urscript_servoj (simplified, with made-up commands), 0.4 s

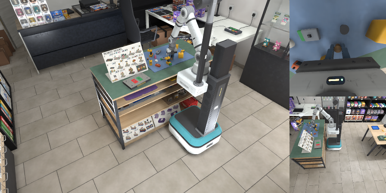R joints 0 35 121 0 25 21, 508 -2 33, 0 0 -100, -36 -93 0, 23. Torso joints 500. Base. Camera -994 1189 1120, 66 -36 -65, -51 -86 -4
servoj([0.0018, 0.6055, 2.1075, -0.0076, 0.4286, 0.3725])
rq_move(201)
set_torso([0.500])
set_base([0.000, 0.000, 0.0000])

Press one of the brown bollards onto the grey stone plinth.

servoj([-0.0626, 0.3984, 2.1142, -0.0028, 0.6310, 0.3999])
rq_move(255)
